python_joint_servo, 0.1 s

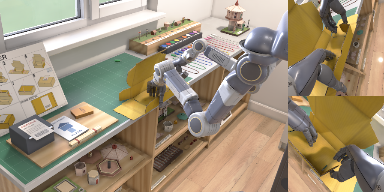R joints 10 29 -18 80 23 -73 -8, 573 -118 804, -5 13 -99, 94 33 0, 35, tips 15 23 124, 21 71 125, 4 74 125, -13 72 122, -28 74 109. L joints 5 28 -26 80 24 -73 -22, 535 45 780, -3 4 -100, -73 68 5, 96, tips 14 10 124, 21 -103 125, 4 -104 126, -13 -104 122, -28 -101 104. Torso joints 547. Base. Camera -199 1167 1572, 51 -70 -50, -78 -62 6
right.servo_j([0.179, 0.504, -0.310, 1.402, 0.393, -1.266, -0.145])
right.gripper.move(0.035)
right.move_thumb(0.015, 0.023, 0.124)
right.move_index(0.021, 0.071, 0.125)
right.move_middle(0.004, 0.074, 0.125)
right.move_ring(-0.013, 0.072, 0.122)
right.move_little(-0.028, 0.074, 0.109)
left.servo_j([0.090, 0.492, -0.446, 1.392, 0.423, -1.277, -0.389])
left.gripper.move(0.096)
left.move_thumb(0.014, 0.010, 0.124)
left.move_index(0.021, -0.103, 0.125)
left.move_middle(0.004, -0.104, 0.126)
left.move_ring(-0.013, -0.104, 0.122)
left.move_little(-0.028, -0.101, 0.104)
torso.move(0.547)
base.move(0.000, 0.000, 0.000)

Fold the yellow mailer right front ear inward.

right.servo_j([0.105, 0.554, -0.344, 1.346, 0.379, -1.258, -0.122])
right.gripper.move(0.037)
right.move_thumb(0.015, 0.020, 0.124)
right.move_index(0.021, 0.072, 0.126)
right.move_middle(0.004, 0.073, 0.126)
right.move_ring(-0.013, 0.073, 0.122)
right.move_little(-0.027, 0.076, 0.109)
left.servo_j([0.076, 0.513, -0.452, 1.339, 0.420, -1.298, -0.380])
left.move_thumb(0.015, 0.010, 0.124)
left.move_index(0.021, -0.104, 0.125)
left.move_middle(0.003, -0.113, 0.126)
left.move_ring(-0.013, -0.103, 0.122)
left.move_little(-0.028, -0.102, 0.104)
